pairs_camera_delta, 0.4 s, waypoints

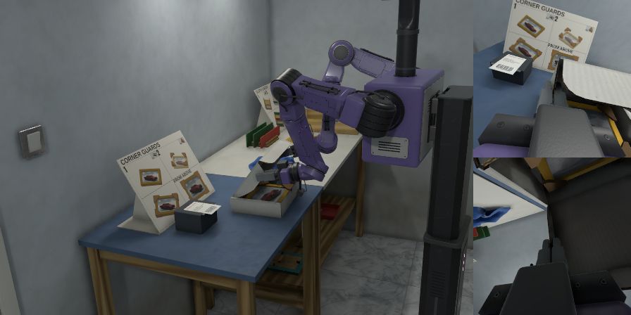R 184 -15 1929, -79 22 57, -53 21 -82, 6. L 86 70 1722, -90 13 41, 34 -36 87, 6. Base. Camera 757, -5 -95 -31

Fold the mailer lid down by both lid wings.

R: position x=+31 y=+41 z=+1 rotation rx=+10.2 ry=-8.5 rz=+14.4 grip=-6 | L: position x=+18 y=+27 z=+2 rotation rx=+4.1 ry=-1.0 rz=+10.8 grip=+16
